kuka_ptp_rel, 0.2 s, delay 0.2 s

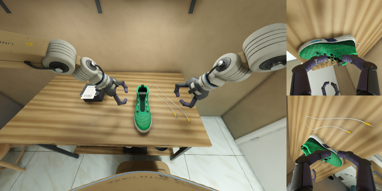R joints 129 38 -125 123 -44 5 -38, 407 -175 157, 28 32 -90, -78 -47 -41, 14, tips 0 -16 130, 0 15 131. L joints 118 28 -125 107 -29 8 -10, 447 87 132, 22 -50 -84, 97 1 24, 32, tips 0 25 130, 0 -24 131. Torso joints 453. Base. Head 0 48. Camera 104 -1 521, 67 0 -75, 0 -100 0

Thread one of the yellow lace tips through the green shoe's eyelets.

R: PTP_REL {A1 -5.37, A2 -6.02, A3 -0.94, A4 -7.42, A5 -2.65, A6 2.51, A7 -19.95}
R: GRIP(14.3)
L: PTP_REL {A1 -1.72, A2 2.34, A3 0.94, A4 3.72, A5 -1.66, A6 -6.09, A7 -1.61}
L: GRIP(32.5)
